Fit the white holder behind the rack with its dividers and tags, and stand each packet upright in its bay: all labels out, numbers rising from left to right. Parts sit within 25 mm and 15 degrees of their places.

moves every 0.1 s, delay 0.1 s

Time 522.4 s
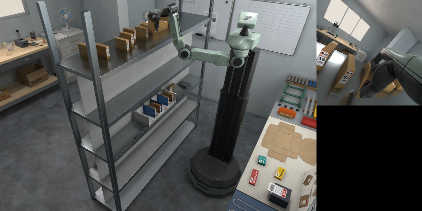C536 R491639729473590536449455573078t514498649i527550577m505639648r487545571e554680687

R547518459508510496500
R548520460507507495500
R548523462506504494500
R547526463506502494500
R545530464507499493500
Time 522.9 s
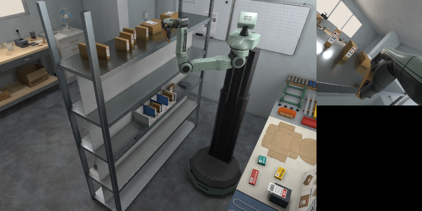C536 R517649708483584551455447572078t514498649i527550577m505639648r487545571e554700662

R543535465507496491500
R538542468508492489500
R532548472510489487500
R523554479511485485500
R514557487511481483500
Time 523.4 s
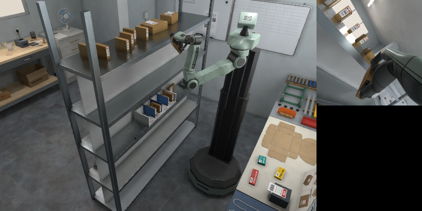C536 R537671691487577563436445554078t514498649i527550577m505639648r487545571e564724641

R506560494511479482500
R499561500511477482500
R494560505511476482500
R490559508509476482500
R488558511507477483500
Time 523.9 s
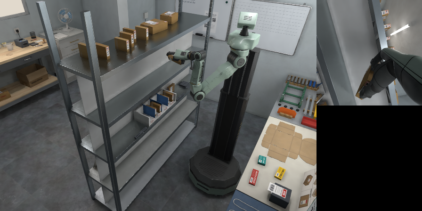C536 R537703690482566573407465509078t514498649i527550577m505639648r487545571e582756648

R486557513505478484500
R485557515502480486500
R488557516497484488500
R494554515491491492500
R503545512484501499500
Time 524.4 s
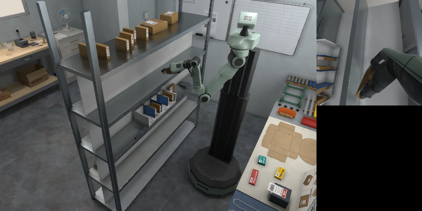C536 R530735697475569568404491473078t514498649i527550577m505639648r487545571e600774668

R511538507478510504500
R517535504474517507500
R519538503474520509500
R517545503477519509500
R514551504480517508500
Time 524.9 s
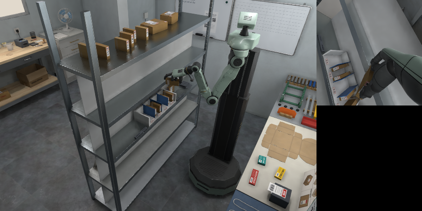C536 R537758699479590538403476505078t514498649i527550577m505639648r487545571e621784674

R510557505484514506500
R506561505487510505500
R502563505489507505500
R500563506490506505500
R498563507491505504500
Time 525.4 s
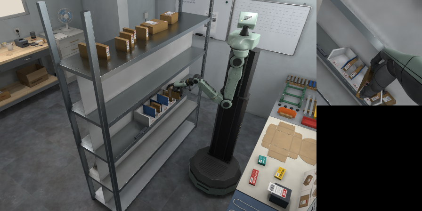C536 R541791701476596516410472533078t514498649i527550577m505639648r487545571e653790670

R497563508491503504500
R495562509491503505500
R493558510490503506500
R491544510489502506500
R492530509490502505500
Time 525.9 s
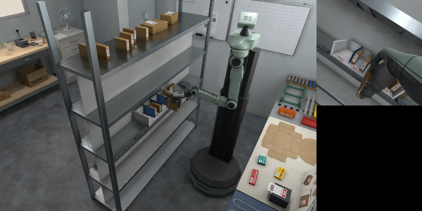C536 R538825705469595499415472545078t514498649i527550577m505639648r487545571e664789666

R494514506494501503500
hold
hold
R500499500
B499500500
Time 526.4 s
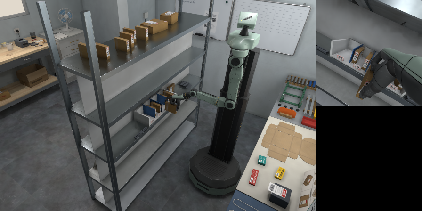C536 R536830707465593492416473548078t514498649i527550577m505639648r487545571e662789667

B491500500
B478500500
B466500499
B459500499
B460500499
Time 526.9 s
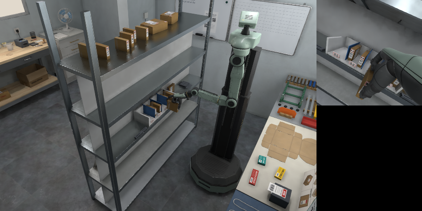C536 R542830715465594492416473548078t514498649i527550577m505639648r487545571e667789674

B470500500
B484500500
hold
hold
hold
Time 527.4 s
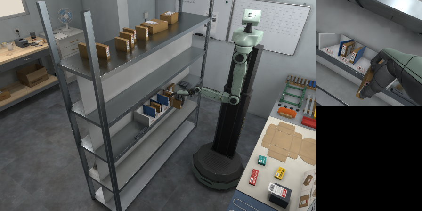C536 R549830725465593492417473548078t514498649i527550577m504639648r487545571e675789684

hold
R491499506500501499500
R479499509500502497500
R472499513500502497500
R470500517
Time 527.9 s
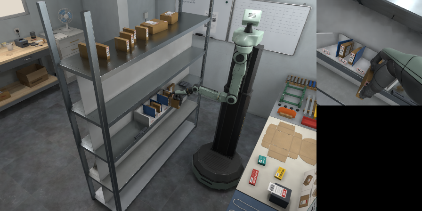C536 R543830727467594493417475549078t514498649i527550577m504639648r487545571e669790687

R471500520
R472498521500500500500
R472498521
R471499520
R471500519
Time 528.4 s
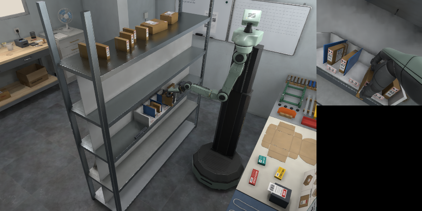C536 R526830738468595492417476550078t514498649i527550577m504639648r487545571e651788695

R473500518
R480503514
R488508509
R495514504
R499518500
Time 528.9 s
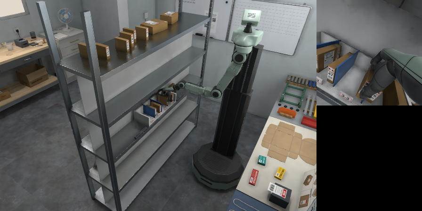C536 R515833746469595492417476550078t514498649i527550577m504639648r487545571e638784702

R500516499
R500511500
R501506500
R501502500
hold
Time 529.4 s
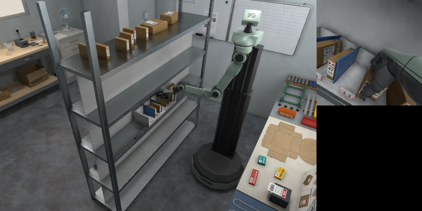C536 R515839746468594493417475550078t514498649i527550577m505640648r487545571e637784702

hold
Rt506490498m500507497
Rt506489498
Rt506489498m500507497
Rt504493499m500503500
Rt501493498m500500501
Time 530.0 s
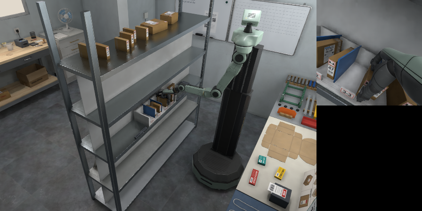C536 R515840746468595493417476550092t520488648i527550577m505646645r487545571e637784702

Rt499496499m500499502
Rm501499501
hold
Rm500501500
Rt500499500m500501499
Rm499501499
Rm499501499
R500498500
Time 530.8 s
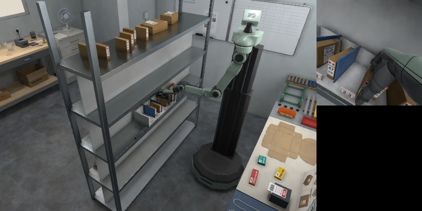C536 R515839746468595493417476550098t520481646i527550577m505646646r487545571e637784702

R500488500m500501499
R502478499m500502499
R508477496m501502499
R516482491
R525487485t500499500m500499501
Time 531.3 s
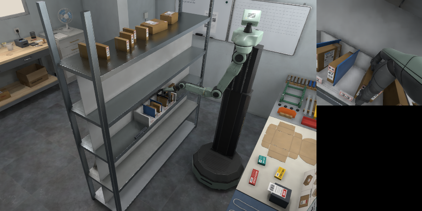C536 R516832745468594493417476550098t520482646i527550577m505647645r487545571e639785701

R530487482499500501500
R531481479497500502500
R529473477495500504500
R528464474494499504500t499499500
R528457471494499503500
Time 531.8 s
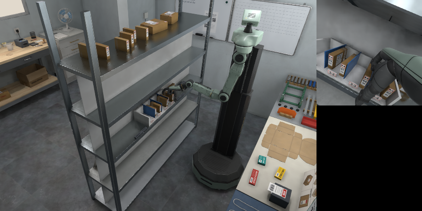C536 R531821735464593490418474551099t521481645i527550577m505647646r487545571e656789693

R526452470495498503500
R523450471495498503500
R519447473495497503500
R515445474495496503500
R509443477495496502500
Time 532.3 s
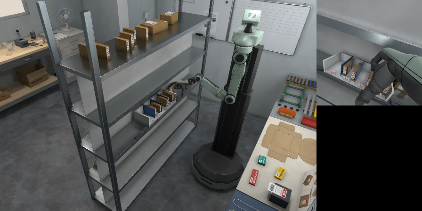C536 R545794719458589481419473551099t520480645i527550577m505647646r487545571e667790688

R504441480495495502500
R498440482495494502500
R493440485495493502500
R488440487496493502500
R486441489496493502500
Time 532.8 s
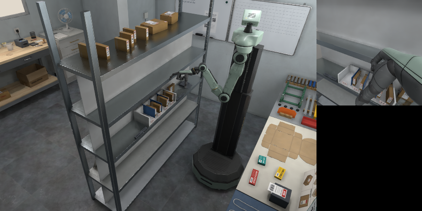C536 R546762708456585470416473546099t520480645i527550577m505646646r487545571e651788694

R484442490497492503500
R484442491498492504500
R485441490498492505500
R486441488498492506500
R490441484499491509500
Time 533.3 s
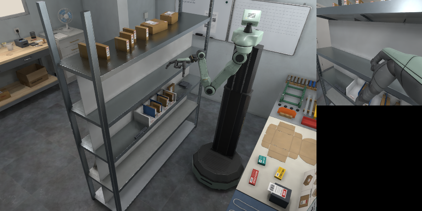C536 R538730702455580460412469536099t520480645i527550577m505646646r487545571e620776706

R496441480500491512500
R503442478501493513500
R507443477502494515500
R502445484503496513500
R493447495504499509500
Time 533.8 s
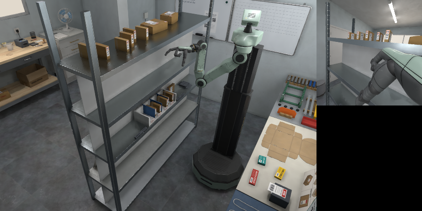C536 R536697691445570455417450523099t520480645i527550577m505646646r487545571e600760712

R481452511503502503500
R471457523502504498500
R465462531501506494500
R461465535501507492500
R460469536501507491500
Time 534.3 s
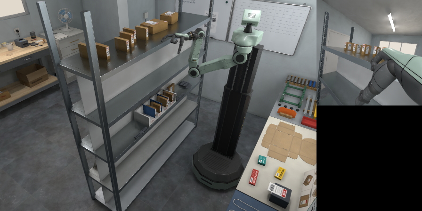C536 R525672698442571461419447523099t520480645i527550577m505646646r487545571e582735718

R461472535501507491500
R462475533500507491500
R463478531500507492500
R465481530501507492500
R469484527501506492500
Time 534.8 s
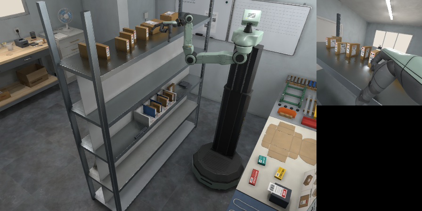C536 R504657716453582467413462532099t520480645i527550577m505646646r487545571e574707724

R472485523501506493500
R473486522501506494500
R474488520500505495500
R477490517500505495500
R478492515501505495500
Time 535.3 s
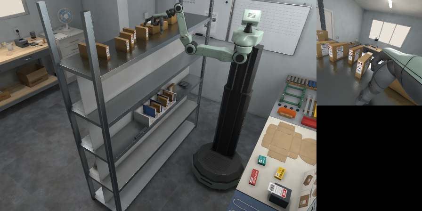C536 R489648729463588471411476539099t520480645i527550577m505646646r487545571e572684725

R479492514501504495500
R481494510500504495500
R484497506500504496500
R490500503
R496501501
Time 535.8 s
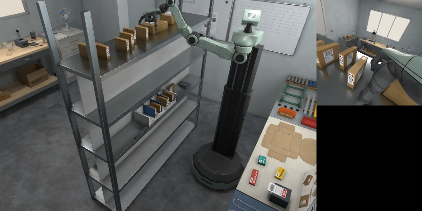C536 R479644736471592472412486545099t520480645i527550577m505646646r487545571e574664723

R499501500501501500500
hold
hold
Rt501507503m500497501
Rt499511503m500496501
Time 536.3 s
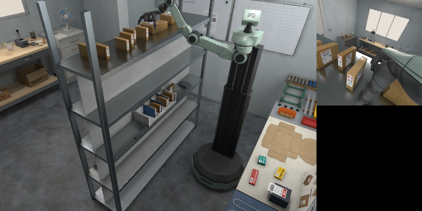C536 R478644736471592474412486546099t520480645i527550577m505646646r487545571e574663722

Rm500496501
Rt499507502m500497501
Rt500504501
hold
Rm500499500
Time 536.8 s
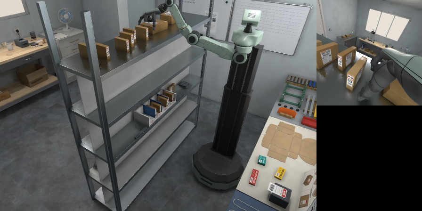C536 R477644736471592474412486546084t519493649i527550577m505641648r487545571e574663722

hold
hold
R494503494
R487506488
R483507483
R484506480500501501500
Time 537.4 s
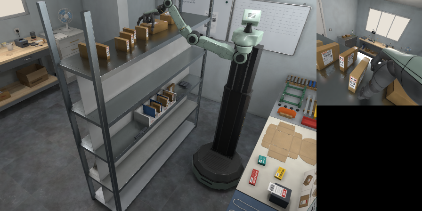C536 R474646733471592474412486546082t519494649i527550577m505640648r487545571e574663720

R488505480
R494504483
R498501490
R500500498
hold
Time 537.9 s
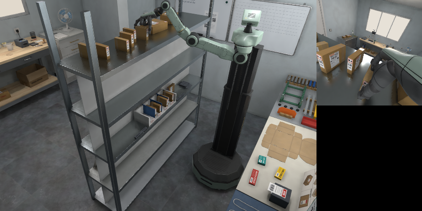C536 R469648725470592474413485547082t519494649i527550577m505640648r487545571e572664714

hold
Rt499502500m500494502
Rt498509501
Rt496516502m500495501
Rt495514502m500496501
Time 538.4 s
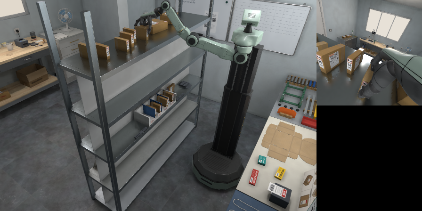C536 R469648725470592474413485547074t518500650i527550577m505636650r487545571e572664714

Rt497514501m500496500
Rt496514501m500495501
Rt494515500m500493501
Rt493514500
Rt495513500m501492502
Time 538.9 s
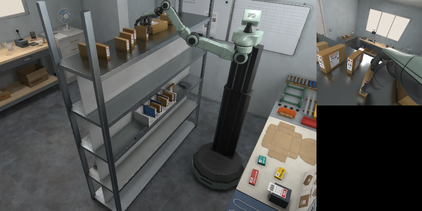C536 R469648725471592474413485547066t512510651i527550577m504638648r487545571e572664714

Rt498512500
Rt502511501
hold
R500499500
R504490496
R509480492
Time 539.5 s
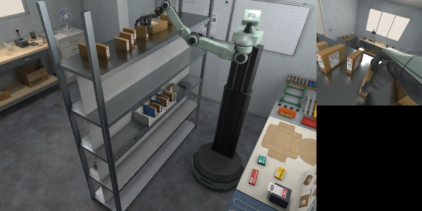C536 R469648725471592474413486547065t513510652i527550577m505639648r487545571e572663714

R518475487
R526476483501499501500
R527479482503497504500
R525482483505495506500
R524485484505493508500
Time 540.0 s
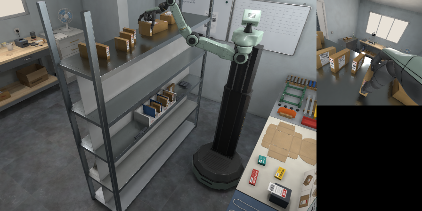C536 R479636718468591475413481545065t513510652i527550577m505639648r487545571e571664711

R526486483506491510500
R529488483507491511500
R531488482508491511500
R532491481508490512500
R534497480508489513500
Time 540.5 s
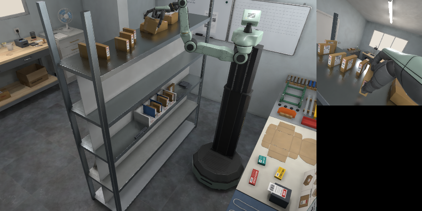C536 R493629709453586481414459529065t513510652i527550577m505639648r487545571e569676711

R536502481509488513500
R536505482509488513500
R537514483508489513500
R538522483507489512500
R537531484506489511500
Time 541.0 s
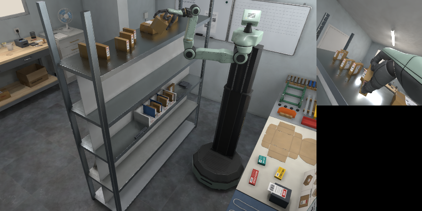C536 R512630699434574484425434504065t513510652i527550577m505639648r487545571e569694713

R536542486505490509500
R533552489503492506500
R528557492501493502500
R523560495499495498500
R518560497496497495500
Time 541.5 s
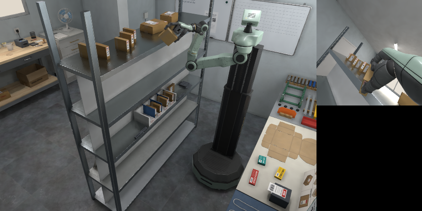C536 R530654692426564479437423488065t513510652i527550577m505639648r487545571e577725717

R514561500494499492500
R510562502492500489500
R506561503491502487500
R502561505491504486500
R499562506490505485500
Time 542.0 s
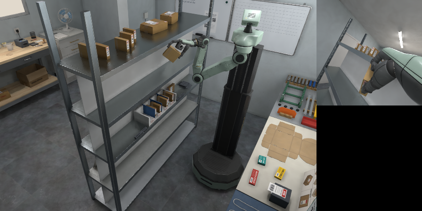C536 R537688692436571470426433496065t513510652i527550577m505639648r487545571e595754715

R498561506490506484500
R497561507491507485500
R497561508493507486500
R497561507495508488500
R497561506497510492500
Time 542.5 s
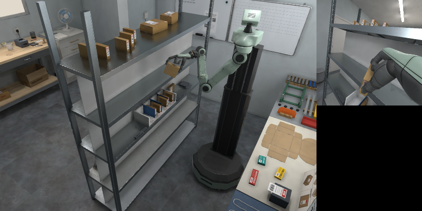C536 R537723695454580462411457516065t513510652i527550577m505639648r487545571e615773707

R499562505500510495500
R502562505503510497500
R503561504505510499500
R504561503506509500500
R505562503506508501500
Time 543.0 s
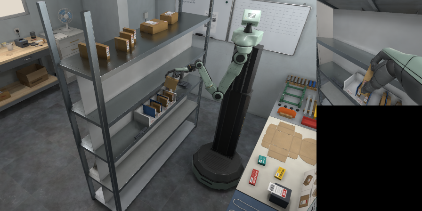C536 R537757699456585471412466533065t513510652i527550577m505639648r487545571e643786694

R506562503506508501500
R508561502504507499500
R509560502502506498500
R508561504500505496500
R507561504498503494500
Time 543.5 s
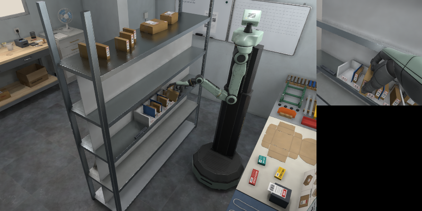C536 R540792701455588483416465541065t513510652i527550577m505639648r487545571e670790687

R504560506496503493500
R500557510494503491500
R494545512494502492500
R488527513495501494500
R489512510497500496500
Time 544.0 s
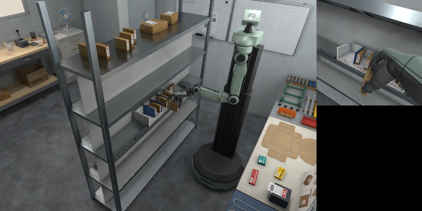C536 R542824705467591477414481548065t513510652i527550577m505639648r487545571e671789686

R495503505499500498500
R500500501
hold
hold
hold
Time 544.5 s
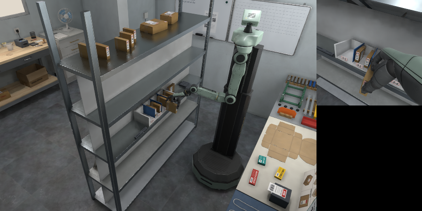C536 R539827707470592475414485549065t513510652i527550577m505639648r487545571e666790688

R490500505500503500500
R480500511500505500500
R473499516500504500500
R471499519
R470499520500501500500
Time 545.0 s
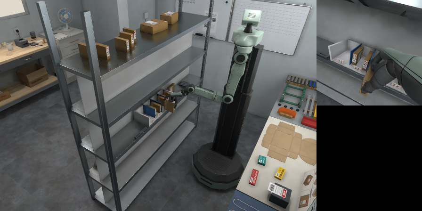C536 R531827711469592476416486553065t513510652i527550577m505639648r487545571e659789690

R470499521
R471498521
R471498520
R471499520
R472500520
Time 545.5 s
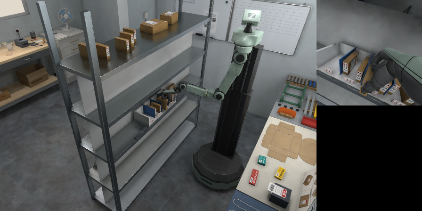C536 R515827723469592475417486553065t513510652i527550577m505639648r487545571e641786696

R478503515
R486508509
R494514504
R499517501
R501516500
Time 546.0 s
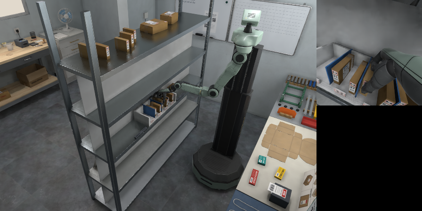C536 R504831730469592476417486553065t513510652i527550577m505639648r487545571e630781701

R501512500
R501506500
hold
hold
hold
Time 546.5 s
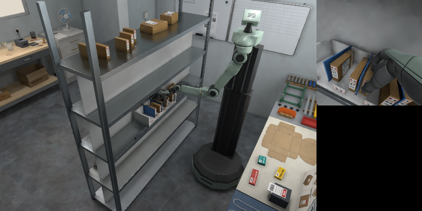C536 R504836730469592476417486554065t513511652i527550577m505639648r487545571e630781701

Rt506490499m500506498
Rt505488499m500507498
Rt505489499m500507498
R500500500500500500500t506488498m500502500
R500500500t503485496m500499501
Rt500487496
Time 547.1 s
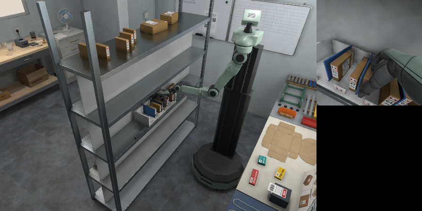C536 R505836730469592476417486554082t521497650i527550577m505646646r487545571e630781701

Rt498490497
Rt498494498
Rt499497499
Rt500498500
hold
